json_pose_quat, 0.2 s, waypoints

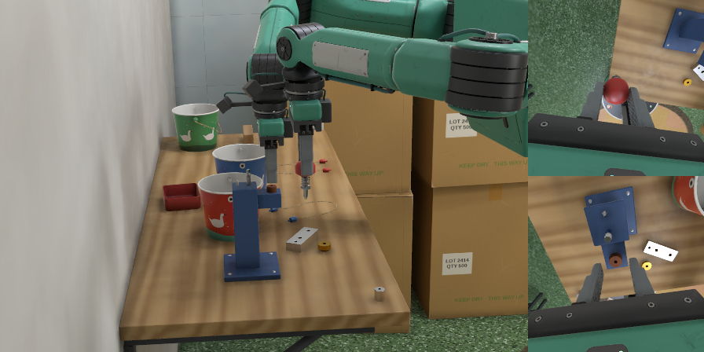R 572 -79 208, 0 0 -100, -18 -98 0, 38. L 562 142 292, -1 0 -100, -18 -98 0, 34. Base. Camera 942 1497 734, -21 -93 -31, -97 23 -3
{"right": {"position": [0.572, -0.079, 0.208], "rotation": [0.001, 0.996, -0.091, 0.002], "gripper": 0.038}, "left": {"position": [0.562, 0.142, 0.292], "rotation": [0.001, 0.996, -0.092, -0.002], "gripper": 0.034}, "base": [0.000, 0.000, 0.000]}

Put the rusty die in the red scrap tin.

{"right": {"position": [0.572, -0.080, 0.189], "rotation": [0.001, 0.996, -0.091, 0.003]}, "left": {"gripper": 0.024}}
